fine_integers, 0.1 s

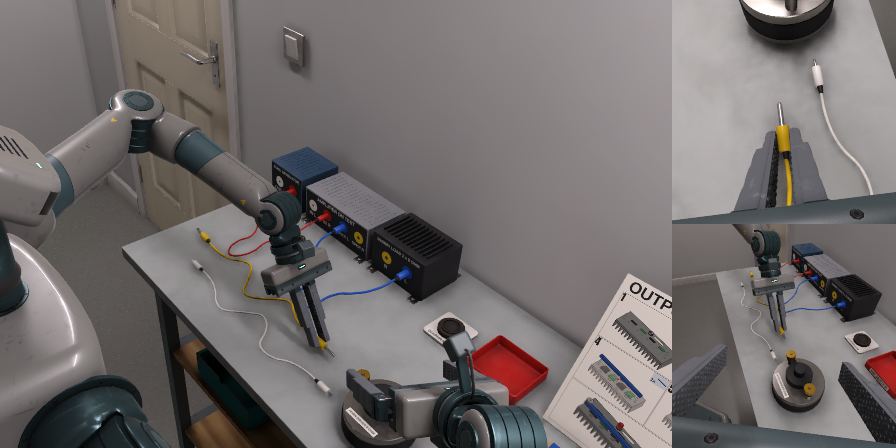R 451 -281 290, 32 78 -53, 89 -44 -10, 128. L 569 39 34, 0 -49 -87, -100 0 0, 13. Base. Camera -30 -678 974, 54 61 -58, 77 -64 3
45070,-28071,29042,-20123,-11805,-10206,12800,56888,3889,3422,19291,-19353,5114,1349,0,0,0

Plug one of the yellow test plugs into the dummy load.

45075,-28090,29036,-20124,-11799,-10208,12800,58100,4508,7089,21029,-17818,5537,47,-13,-3,0
